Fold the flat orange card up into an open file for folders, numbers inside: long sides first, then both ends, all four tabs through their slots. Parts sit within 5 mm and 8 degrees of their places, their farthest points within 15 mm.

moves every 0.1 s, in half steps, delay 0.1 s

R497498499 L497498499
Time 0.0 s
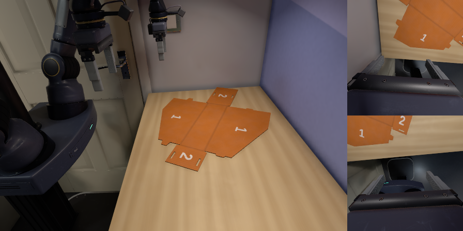C532 R450550378500600500497500400110e387482332 L482562464500600500497500400110e407487480

B503496499
B510486495
B519473490
B527461486
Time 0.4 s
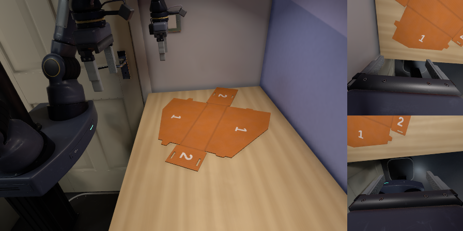C532 R452550374500600500497500400110e388482330 L484562460500600499497499400110e409487477

B531455483
B531456484
B527462486
R494498507 B520472490
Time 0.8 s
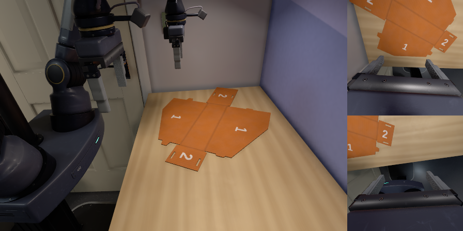C532 R464551348500600500491500400110e398482306 L501562432500600500491500400110e427487453

B510485494
hold
hold
hold
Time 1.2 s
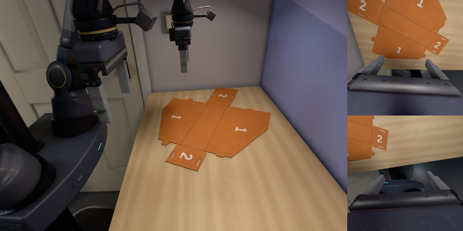C532 R465550343500600500490500400110e399482302 L503561427500600500490500400110e429487448

hold
hold
hold
hold
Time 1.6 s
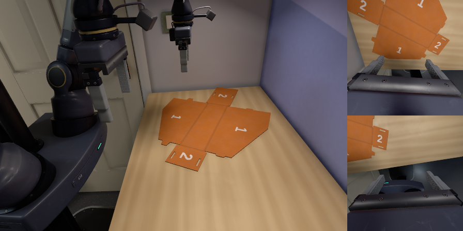C532 R466551343500600500490500400110e400482302 L503562427500600500490500400110e429487448

R515514515501494497500 L489506500497512499460
R536532532501486493500 L483514501494526496460
R552548549504480489500 L482518504493532494460
R560554557506476489500 L481520502493532494500
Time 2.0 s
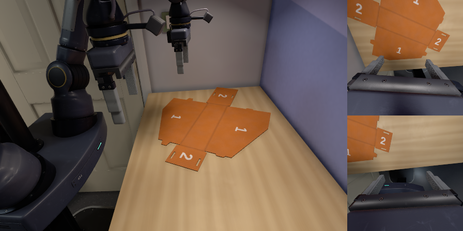C532 R471555348503600501497501400110e404483304 L501564428501600497479498402110e428487450

R563558559505476487500 L480518500494530496460
R566560560505476487500 L480518500494530496462
R568562564505474487500 L480518500494530496500
R568560564505474487500 L479518503494530496500
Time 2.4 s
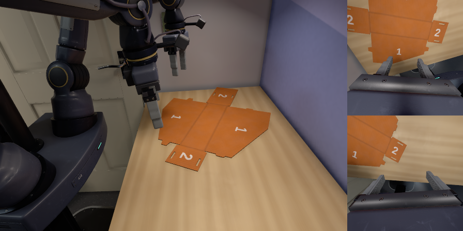C532 R485568360510599506515504401110e418485310 L498568428503600492457494410058e424486452

R568560564504474485500 L478518501492532497500
R567560562504474485500 L478518501492532497500
R570562563507474486500 L480516500493532494500
R569560561507474486500 L480516500493530494500
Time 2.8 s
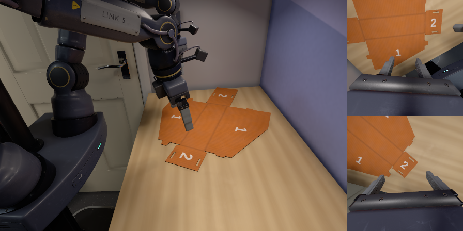C532 R499581374518598511534505406110e433492318 L494572428503599486437491422056e421486454

R566558560505474487500 L478518501494530496500
R567560562504474485500 L478518501494532496500
R567560562506474484500 L478518501494532496500
R568560564507474486500 L479518498494530496500
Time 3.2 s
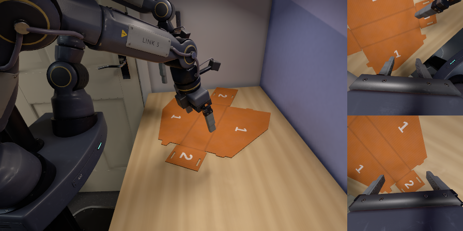C532 R514594387524595518551504414110e447502326 L490576429503598481421490439056e419486456

R567558562505474487500 L478518501494530496500
R567560562505474487500 L478518501492532497500
R563562558505476487500 L478518501491532495500
R558566551506480489500 L478518499493532494500
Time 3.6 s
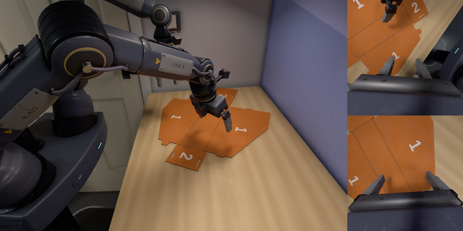C532 R528606401528592527566502425110e459517334 L486580429501597475409490459056e418486457

R539560533503488492500 L478516499494530496500
R518552516 L478516499494530496500
R504538505 L478518499494530496500
R500524500 L478516501494530496500
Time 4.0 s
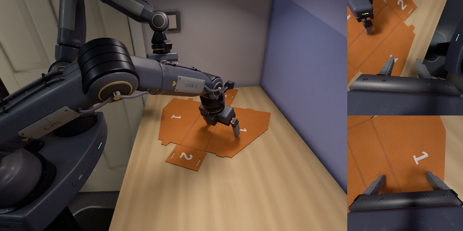C532 R535619407529591530572500430110e466532340 L482584429498596471402492481056e417486458

R499514498 L487510499497518497500
hold
L499500498500500500500
L500498500
hold
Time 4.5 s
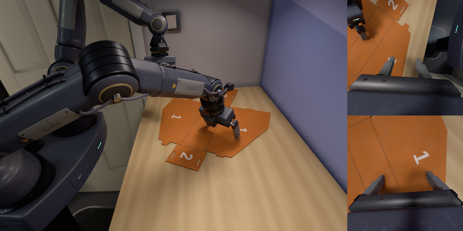C532 R535619407530590531572500430110e466533340 L480586429496595469401493492056e418487459

hold
hold
L497498499
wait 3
R489514481 L491506500497514499500
R479514461 L482514499494526496500
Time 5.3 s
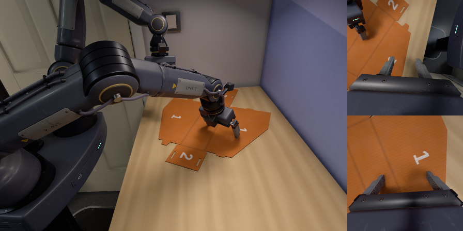C532 R535619407530590531572500430110e466533340 L480586429496595469401493491056e418487459

R468512447 L476516500494530496500
R462512438 L476516500493532494500
R462512438 L478518499494532496500
R464510439 L478518501494532496500
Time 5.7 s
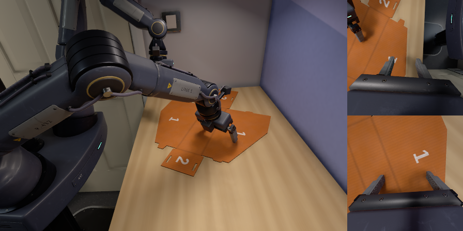C532 R530619398531590532572500430110e464525331 L475590430491593465401496515056e419488460

R464510439e491480456 L478518501494530496500
R464508437 L477518502493530494500
R462508438 L477518502493532494500
R463506440 L478516501494532496500
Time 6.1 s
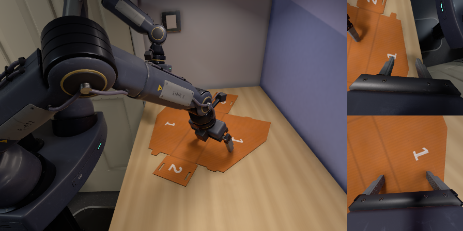C532 R524619387531590531572500430110e461519322 L471594430486592463407501537056e421489462

R463506442 L478518501494532496500
R467506445 L478518501494530496500
R472504451 L477518502494530496500
R479504461 L479516503494528496500
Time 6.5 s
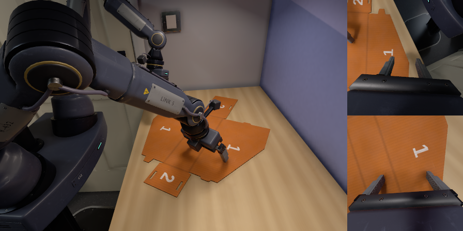C532 R517619377530590531572500430110e457515315 L467598431480591463418505557056e423491464

R486504478 L486510502497518497500
hold
hold
L499498498500500500500
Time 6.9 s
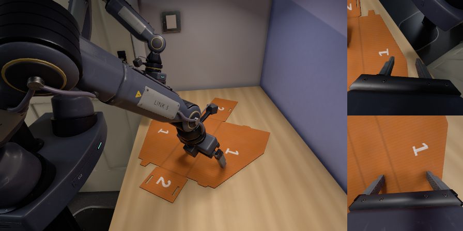C532 R516619373530590531572500430110e456514314 L465600431477590463425508566056e424491464

R496502495
R496488495 L503504501
R499472498 L506508508500502500500
R524456509500502500500 L511514515500504500500
R551458521500506500500 L515520520500506500500
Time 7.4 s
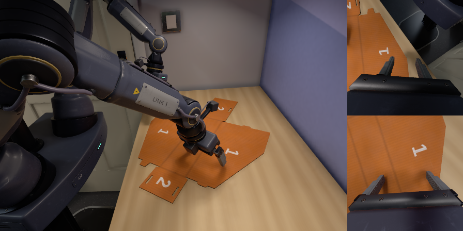C532 R516616373530591530572500430110e455513313 L466601432477590463426508566056e425492465

R577472531503510501500 L522528525500506500500
R588490535503514501500 L526532528500506500500
R594496535503516501500 L524538529500506500500
R593496538503516501500 L519540524502506499500
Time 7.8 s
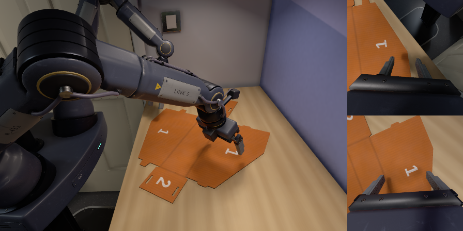C532 R533611380531591529566502425110e460519318 L471608438475590464429508570056e432497468

R595498537503516501500 L514540516
R593500538503514501500 L508536508
R581510530502512499500 L503528503
R565520524502508499500 L500522500
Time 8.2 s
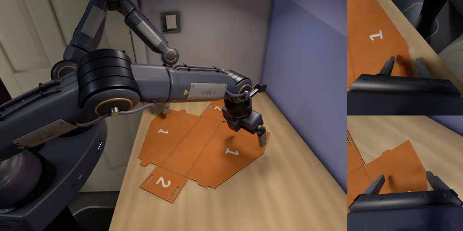C532 R552612388532591527558504418110e468534331 L474616441474590465430508571056e438502470

R541528514 L497516499
R520536506499502498500 L497514499
R504530500499502498500 L497510499
R499522498 L497510499
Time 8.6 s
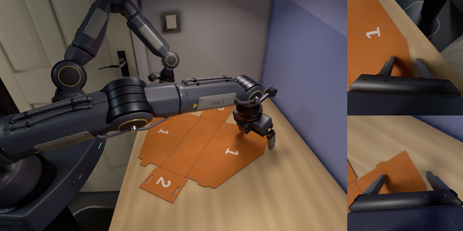C532 R560619391533591526555504417110e470551343 L474620441474590465430508571055e441505471

R498512496
hold
hold
R491506500 L503504492
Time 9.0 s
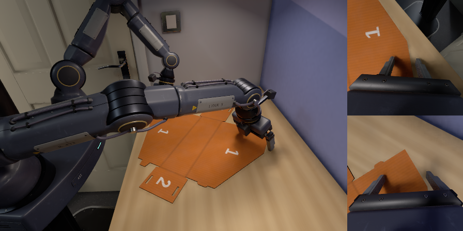C532 R560620391534590526555503416109e470552343 L474620441474590466430507571055e441505471

R483502501 L510502487
R477502503 L517500484
R475500507 L521500482
R481494506501500502500 L514492487
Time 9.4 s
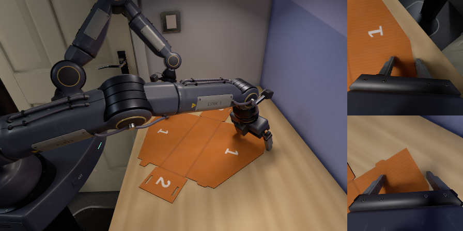C532 R558620391534590526555503417110e470548341 L476620440473590466430506571058e443506470

R484482507500500500500 L509480490499500498500
R483462512497500497500 L510460489503500501500
R480446513494500496500 L512442488506500504500
R474438516492500497500 L520430485509500505506
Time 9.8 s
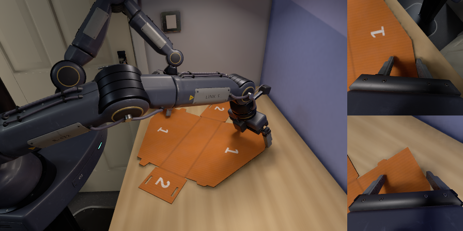C532 R557615391537590523555498417110e469543340 L477615439470590468430502571059e442504469

R471438519490502498500 L522430481509500505500
R471450519492502497500e487464510 L522444481506500504500
R477472517e491480504 L518466486
R488504507504500505500 L506500493496500495500
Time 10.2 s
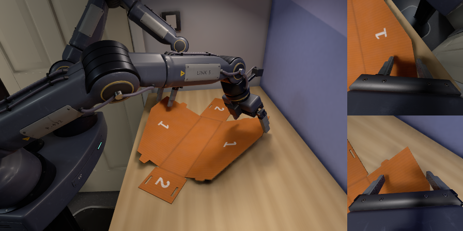C532 R554603393542590516554489417110e466533342 L479603438465590474430493571058e440500464

R500530500510500509500 L495528498491500489500
R509548496520500515500 L486548504483500481500
R513552494526500519500 L484552507476500476500
R515554489520500515500 L478552510476500476500
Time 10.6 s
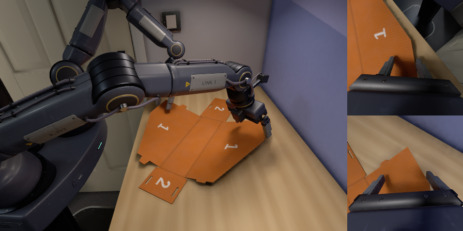C532 R557609392536590523555499416110e468538341 L477610439472590467430504571057e439501467

R518550487 L478544510482500479500
R514532487 L482528508491500489500
hold
hold
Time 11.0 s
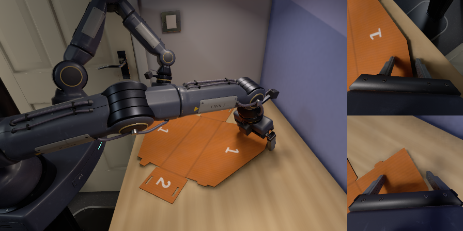C532 R560618390532590529555507417110e471552342 L474618441482589457431520570055e436504474

hold
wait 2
R495496498
hold
hold
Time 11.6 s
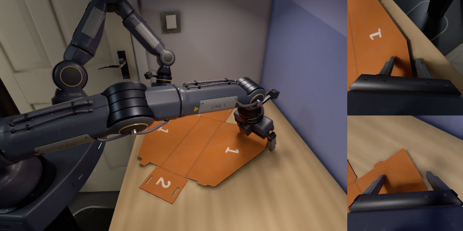C532 R560618390532590529555507417110e471552341 L474618441482589457431520570055e436504474

hold
R484498503 L509500491
R472498506 L518500481
R472494495 L508496474
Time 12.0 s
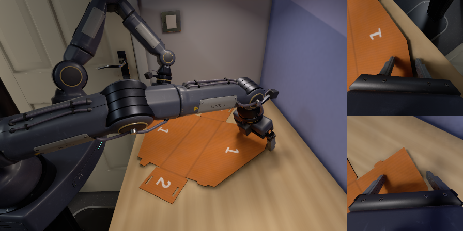C532 R559618390532590529555507417110e470550340 L475618440482589457431520570055e436504474

R475490483500500500500 L494490472
R469490474 L485486461
R466488467 L482486453
R462490464 L480486450
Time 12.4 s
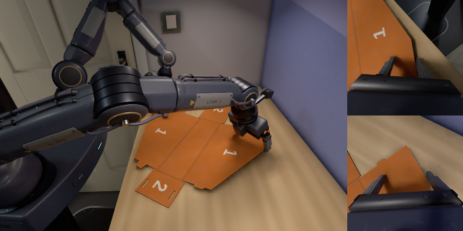C532 R554616386533590528555505417110e469538331 L473616434481589458431519570057e436502471

R463484466502496504500 L481482452499498498500
R461464476504490505500 L491462460503494503500
R462440488504484505500 L504440470509492509500
R461426502504482505500 L515430476512490512500
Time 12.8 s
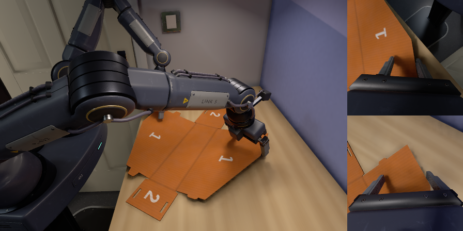C532 R549612379532590529558506419110e467532324 L470612427481589459429517569057e434499469

R459422512504480505500 L524428481512488512500
R453424518504480505500 L534428478508488508500
R447426523503478503500 L543428474503488501500
R440436527501478502500e479466483 L548436470499488498500
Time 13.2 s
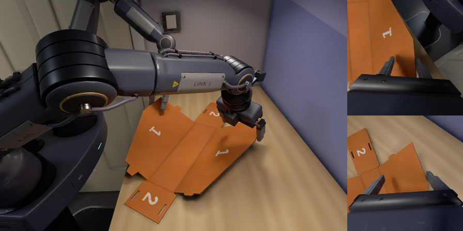C532 R542597380526590535568509427110e462523318 L475598423476590464423505564056e431494463

R435444527501478502500 L553444468497488499500
R432454530501480502500 L559454465497488497500
R429464532502480504500 L563464464495488493500
R424470536507482512500 L565472460494490492500
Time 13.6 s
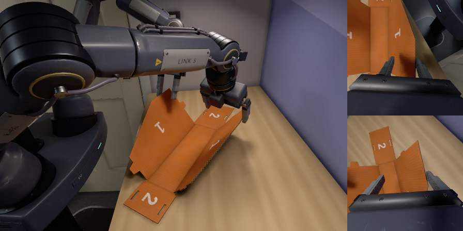C532 R528584386519590539579509439110e456514314 L487585416481590462418506556056e434494460

R428474536514486522500 L565480460494492492500
R439476529518490527500 L560488463493494490500
R446480526518490527500 L553492466493496490500
R451490524513494518500 L544496472
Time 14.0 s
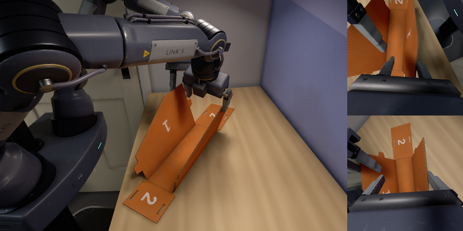C532 R516579392505588547582523448110e455513312 L499582410487590458415512552055e439496458

R461498521 L536500478
R470500516 L525502482
R479504512500498500500 L515504489
R485514506493500488500 L508508492
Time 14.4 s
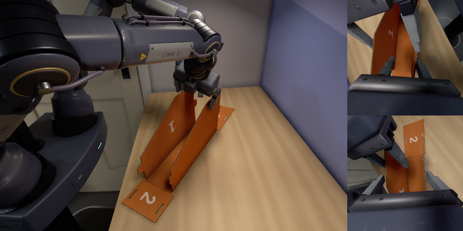C532 R508578396497586551581532451110e455513311 L507582405489589456415515551055e445499456

R489524505486500478500 L503510497
R493518503489500481500 L499508498
L497502499
R499500498500500500500
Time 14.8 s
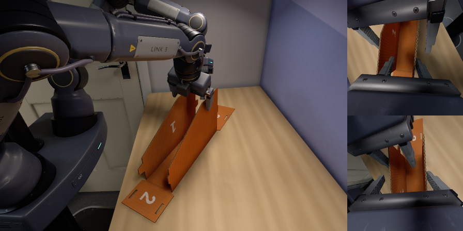C532 R506582397507589545584519450110e452509313 L508583405490589456415515551055e447500456

hold
hold
R498512496495500493483 L497498499
R499526494490502487500 L494498501
